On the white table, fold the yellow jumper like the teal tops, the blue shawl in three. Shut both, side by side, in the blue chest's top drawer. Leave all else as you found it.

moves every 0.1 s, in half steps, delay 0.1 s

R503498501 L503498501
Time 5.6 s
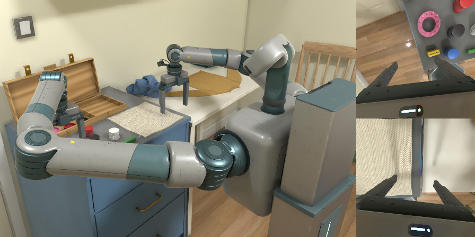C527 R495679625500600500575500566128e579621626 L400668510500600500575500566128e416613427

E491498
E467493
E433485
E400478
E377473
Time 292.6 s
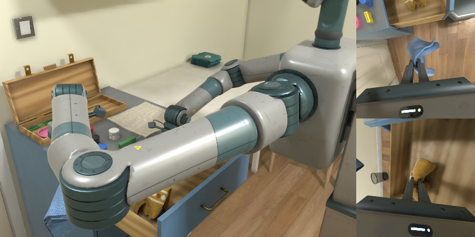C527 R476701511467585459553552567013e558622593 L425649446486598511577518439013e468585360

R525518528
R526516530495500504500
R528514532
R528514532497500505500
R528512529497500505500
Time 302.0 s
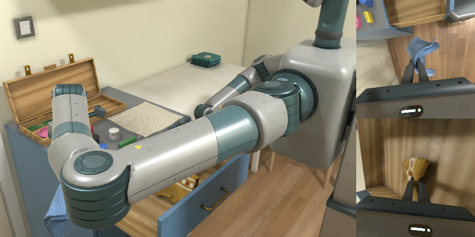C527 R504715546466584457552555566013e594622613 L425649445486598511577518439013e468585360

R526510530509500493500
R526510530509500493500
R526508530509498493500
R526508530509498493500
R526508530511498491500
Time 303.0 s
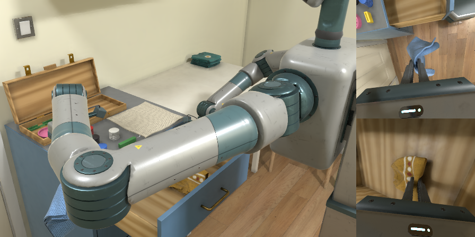C527 R515720559478594473558535573013e595618616 L425649445486598511577518439013e468585360

R521506527514500489500
R518504519511500491500
R512502511
R507500505
hold
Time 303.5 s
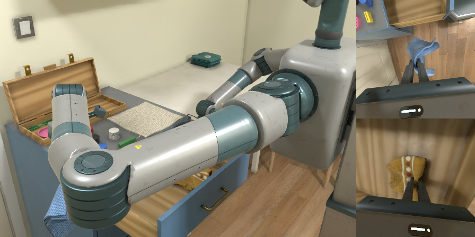C527 R518722564485597480560525576013e593616616 L425649445486598511577518439013e468585360

hold
hold
hold
R502500499
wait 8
R501502502
R501504502
R502508503503500500500
R504510502
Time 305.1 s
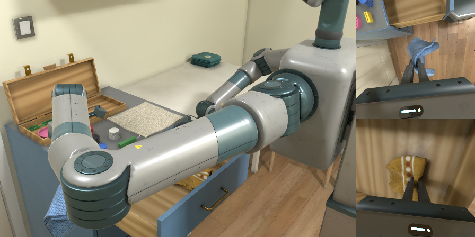C527 R518722564485597480560525576013e593617615 L425649445486598511577518439013e468585360

R504512502
R504512502
R504514502e495504497
R503496500e497500500
hold
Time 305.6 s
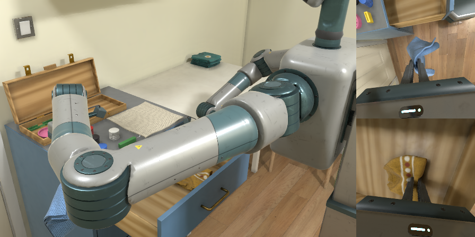C527 R518725564484597481560524576013e593618615 L425649445486598511577518439013e468585360

hold
hold
hold
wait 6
R505498503500500500510
R508496507500500500527
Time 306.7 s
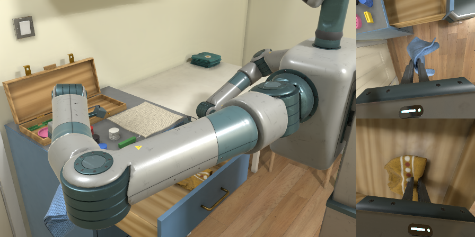C527 R519724564485597481560524576020e593618615 L425649445486598511577518439013e468585360

R511492514
R514490517500500500519
R516488520
R517488518
R514486514500500500503
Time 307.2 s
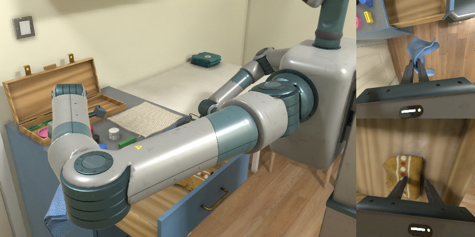C527 R521722568485597481560524576059e597616617 L425649445486598511577518439013e468585360

R513482513500500500504
R510476510
R508472507
R507472505
R504470505
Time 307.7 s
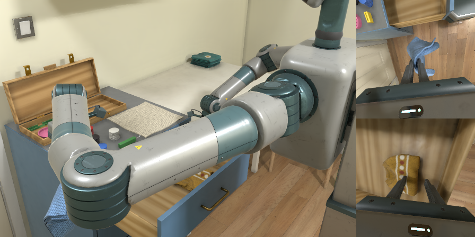C527 R523717570485597481560524576063e600612619 L425649445486598511577518439013e468585360

R502470503502500499503
R503472500503500498500
R503474500503500498500
R502472499503500498500
R502472499505500496500
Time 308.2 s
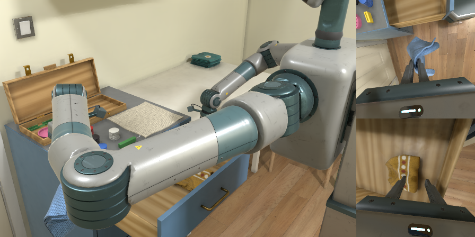C527 R523711571486598483561522576066e600609620 L425649445486598511577518439013e468585360

R502472499505500496500
R502472499505500496500
R502472499503500498500
R502472499503500498500
R502472499503500498500
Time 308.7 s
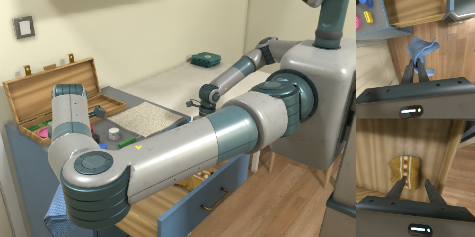C527 R523705570489598486561518577066e598605620 L425649445486598511577518439013e468585360

R500472497505500496500
R500472497505500496500e482476499
R500476497
R502482499503500498500
R502488499
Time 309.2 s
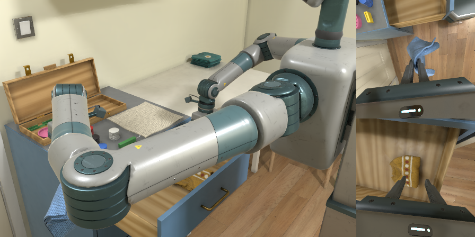C527 R523699570491599489562514577066e595601621 L425649445486598511577518439013e468584360

R502494499
hold
hold
R504488502 L512498511500506500500
R508476504 L524498524500512500500
R515460506502500499500 L538500541499518498500
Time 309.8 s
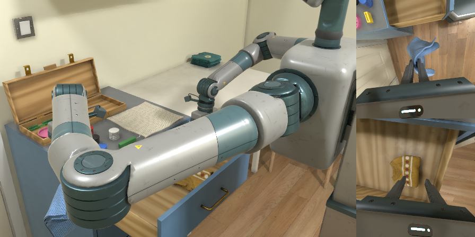C527 R523698570491599490562513578066e595599621 L426649446486598511576518437013e467585360

R519450508 L548500554500524497500
R520446509500500497500 L554502562499528496500
R523446513502500496500 L555502563500530497500
R524448514 L557502565500530497500
R524452514503500498500 L555502563500530497500
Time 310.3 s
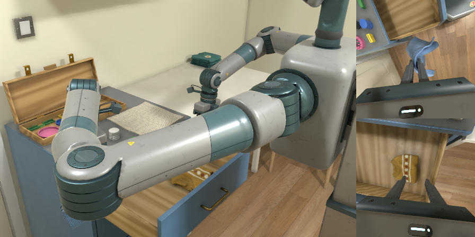C527 R527687572493599491562511578066e599592623 L437650459491599513562516423013e462587368

R525458516 L555504563500530497500
R527462514503500498500 L555504563500530497500
R528468519 L555506563502528496500e472508555
R529472520502500496500 L555504563502526496500e472504558
R531476524502500496500 L555506563503526498500
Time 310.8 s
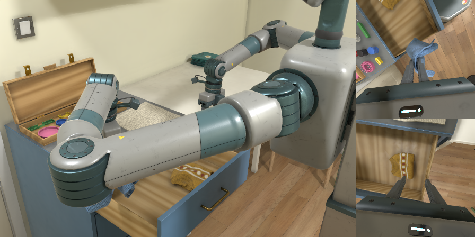C527 R532678575494600493562509578066e605587625 L449651473496599515544515411013e456589380

R533476525503500498500 L555506566503524498500
R534478527503500498500e531476506 L557508565503524498500
R538478529503500498500e535480505 L555508563503524498500
R538480531503500498500e538480506 L554508562504526499500
R539482533503500498500e539488504 L554510562504526499500
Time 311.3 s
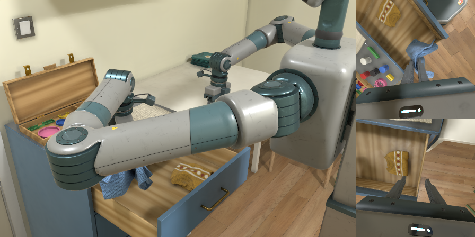C527 R539674582496600495562506578066e614583626 L460653488501599517526516405013e450591393

R539484533503500498500 L555510563504524499500
R540484534505500496500 L553510563503524498500
R539486533 L553510563503524498500
R539486533505500496500 L553512563504526499500
R536488530 L553514563504524499500
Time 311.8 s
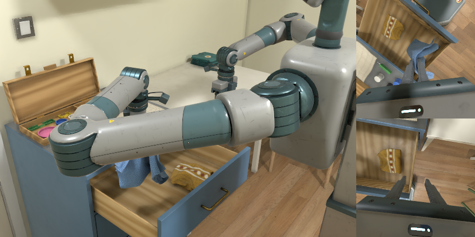C527 R548670589498600498562503578066e624581627 L472656502506598518507518402012e447595409

R537488527503500498500 L553514563504524499500
R538490526 L553516563505522496500
R537490524 L554516564506520498500
R537490524 L555516566506516498500e501516576
R537490524 L556518568506516498500
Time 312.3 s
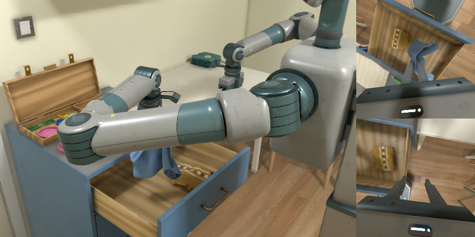C527 R556668596500600499562501578066e634580627 L484660517511597520490521403012e446600426

R539492523 L558520569508516497500
R537492521 L556522568508516497500
R535492521 L553524563508516497500
R532494521 L549528558508516497500
R528494519e529494495 L544532549508516497500
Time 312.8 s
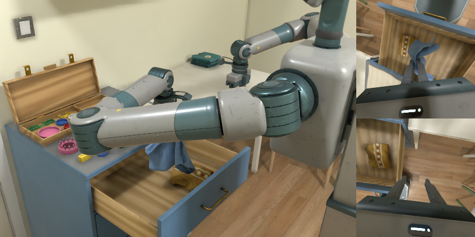C527 R564667601499600499562501578066e644580626 L496665532516596523479526406011e449606442

R524496517 L538536544506516498500
R521496517 L531546536508514497500
R517498515 L525554528508510497500
R512498511 L517556518509506498500
R508498507 L510548510507504499500
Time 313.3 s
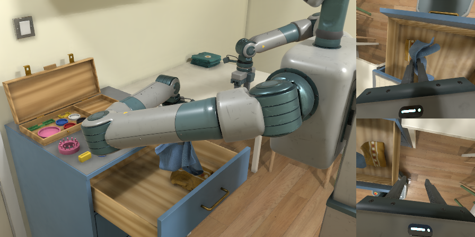C527 R569667606500600499562501578066e650579624 L504676542521595525470530410011e452614449

L505530503
hold
hold
hold
hold
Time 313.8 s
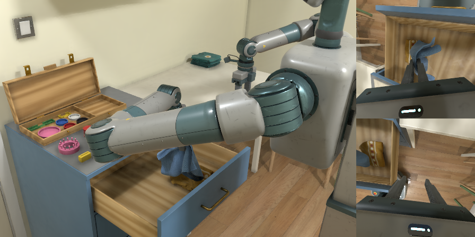C527 R569667606500600499562501578066e651579624 L505681543521594527469533411011e453617448

hold
R499496496
L499498496
R499496496
L499498496
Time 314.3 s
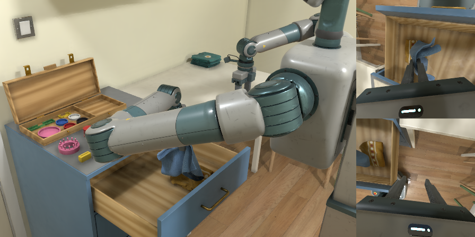C527 R569666606500600499562501578066e650579624 L504681543521594527469532411011e453617448

L500498497500502500500
hold
hold
hold
hold
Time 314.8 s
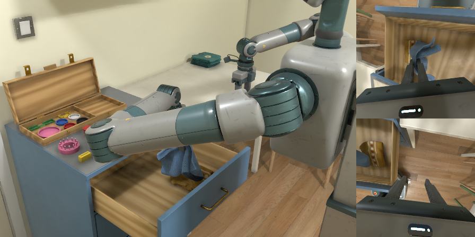C527 R569666606500600499562501578066e650579624 L504681543521594526468532411011e453617448

hold
hold
hold
hold
hold
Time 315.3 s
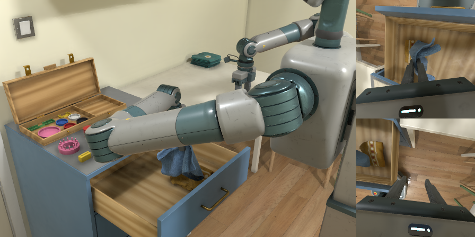C527 R569666606500600499562501578066e650579624 L504681543521594526468532411011e453617448

hold
hold
hold
hold
hold
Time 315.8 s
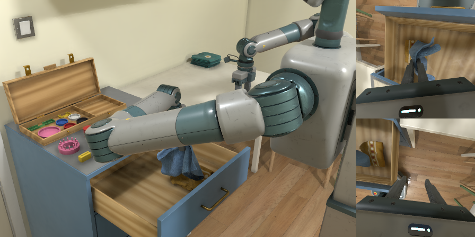C527 R569666606500600499562501578066e650579624 L504681543521594526468532411011e453617448

hold
hold
hold
hold
hold
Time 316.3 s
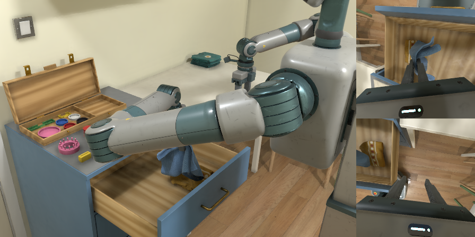C527 R569666606500600499562501578066e650579624 L504681543521594526468532411011e453617448

hold
hold
hold
hold
L495500491502500499500
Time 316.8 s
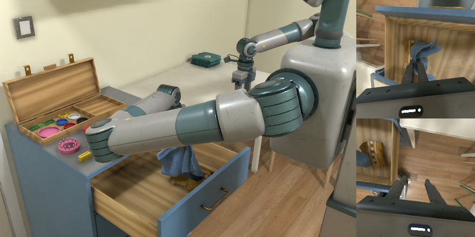C527 R569666606500600499562501578066e650579624 L504681543521594526468532411011e453617448

L490504485504502499500
L484510477506504498500
L480514472508506497490
L476514470509506495500
L475516469509506495500
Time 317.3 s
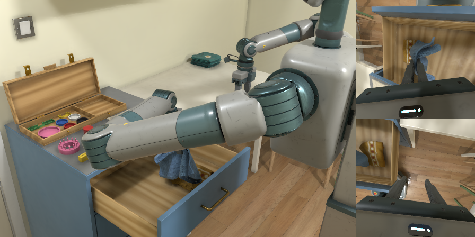C527 R569666606500600499562501578066e650579624 L501684538524593529467536413010e452618440

L477516467509506495500
L477518467509506495500
L477518467509506495500
L478520469510506497500
L478520469510506497500
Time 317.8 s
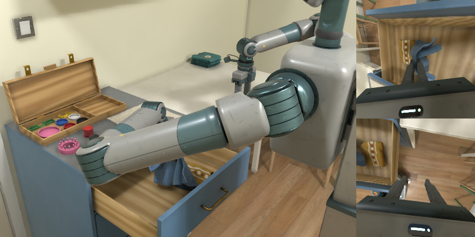C527 R569666606500600499562501578066e650579624 L495688532528590534464543417010e452620427

L478522469510506497500
L478522469510506497500
L476522470510506497500
L479524471509506498500
L479524471510506497500
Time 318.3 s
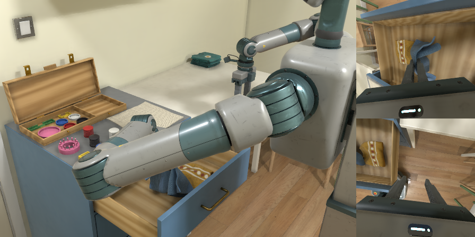C527 R569666606500600499562501578066e650579624 L490694525532586539461549422010e453622416

L479522471510506497500
L476522470510506497500
L476518470510506500500
L478518469510506500500
L478516469507506499500e505496468
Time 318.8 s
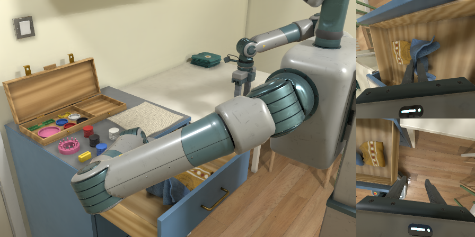C527 R569666606500600499562501578066e650579624 L485699519535583543458555428010e455623407

L478516469507506499500e505496471
L477516467507504499500
L477514467507504499500
L474512467507504499500
L474512467507506499500
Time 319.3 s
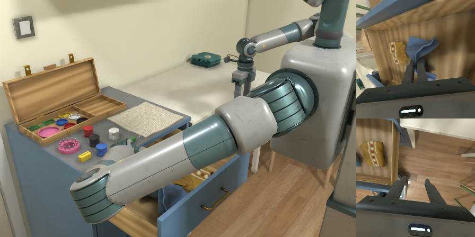C527 R569666606500600499562501578066e650579624 L480702512536581546456558432010e456623401

L475512466507506499500
L477512467506506501500
L480508472506504501500
L485506478
L492502486503502500500
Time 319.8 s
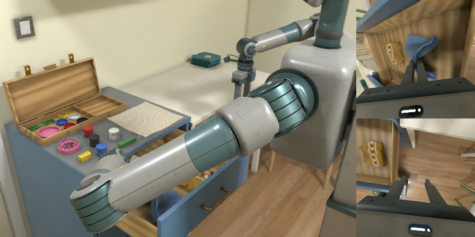C527 R569666606500600499562501578066e650579624 L474705505538579548454561436010e458623393

hold
hold
hold
hold
hold
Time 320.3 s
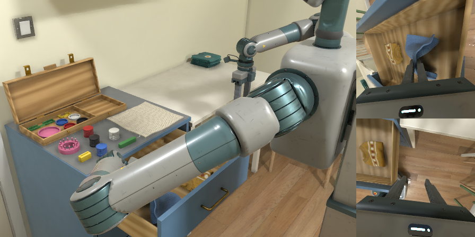C527 R569666606500600499562501578066e650579624 L474706504539579548454561436010e458622393

hold
L503498500
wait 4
L500502500498500501500
L501506502497500502500
L503510500495500504500
L503512500495500507500
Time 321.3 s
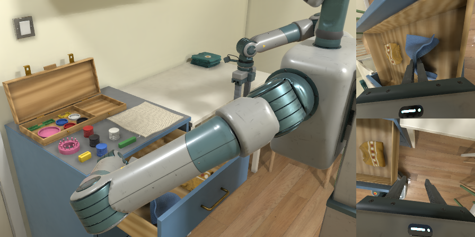C527 R569666606500600499562501578066e650579624 L474706505538580547453560435010e458623394

L503512500495500507500
L504512502495502507500
L504512502494502505500
L503514500492500506500
L503514500492500506500
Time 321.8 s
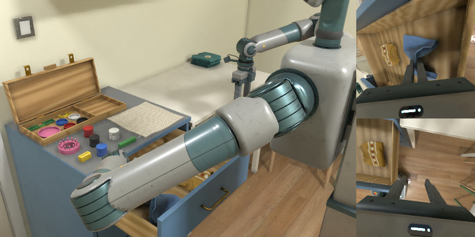C527 R569666606500600499562501578066e650579624 L475710505535583543451555433010e458624397

L503514500493500508500e493498521
L503512500493500508500
L503512500492500506500
L503512500494500505500
L503512500494500505500
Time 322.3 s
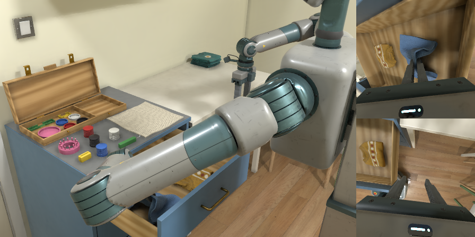C527 R569666606500600499562501578066e650579624 L475713506531587539449550430010e457623400

L502510499494500505500
L500506500
hold
hold
L502498499
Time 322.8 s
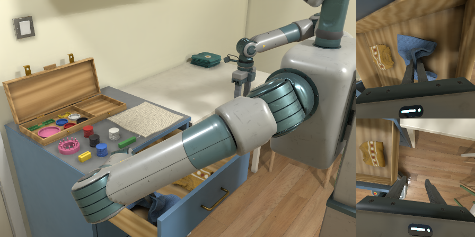C527 R569666606500600499562501578066e650579624 L475715506529589536448546428010e456624402

hold
L500500497498500501500
L498504494497500502500
L498508491494500505500
L497510490492500506500
L497510490492500506500
L497510490492500506500
